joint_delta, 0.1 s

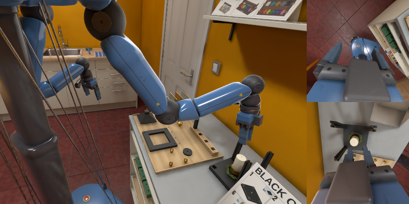R joints 49 29 90 -10 -112 49, 399 -640 236, -5 -20 -98, -98 21 1, 33. L joints 6 -27 138 0 -99 0, 303 239 157, 20 2 -98, 10 -99 0, 94. Torso joints 831. Base. Camera -258 -640 671, 72 51 -48, 60 -79 6

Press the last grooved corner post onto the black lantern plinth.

R457500501511504458500 L500499500500500500500 B500500500
